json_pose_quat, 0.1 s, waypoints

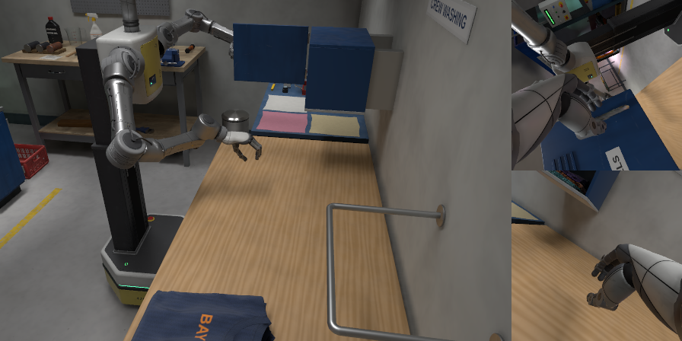R 581 -240 972, 37 13 -92, 92 6 38, 36, tips 14 25 134, 25 77 136, 6 77 135, -11 77 132. L 465 361 1214, 38 -89 -26, 92 39 0, 31, tips 15 -27 134, 25 -75 136, 6 -75 136, -11 -75 131. Base. Camera 741 -1665 1749, -8 86 -51, 99 10 1
{"right": {"position": [0.581, -0.240, 0.972], "rotation": [0.092, 0.662, 0.722, 0.176], "gripper": 0.036, "thumb": [0.014, 0.025, 0.134], "index": [0.025, 0.077, 0.136], "middle": [0.006, 0.077, 0.135], "ring": [-0.011, 0.077, 0.132]}, "left": {"position": [0.465, 0.361, 1.214], "rotation": [0.506, 0.438, 0.663, -0.335], "gripper": 0.031, "thumb": [0.015, -0.027, 0.134], "index": [0.025, -0.075, 0.136], "middle": [0.006, -0.075, 0.136], "ring": [-0.011, -0.075, 0.131]}, "base": [0.000, 0.000, 0.000]}

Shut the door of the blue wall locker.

{"right": {"position": [0.580, -0.239, 0.972], "rotation": [0.092, 0.667, 0.717, 0.180]}, "left": {"position": [0.479, 0.333, 1.205], "rotation": [0.509, 0.435, 0.664, -0.334], "gripper": 0.032, "index": [0.025, -0.075, 0.135]}}
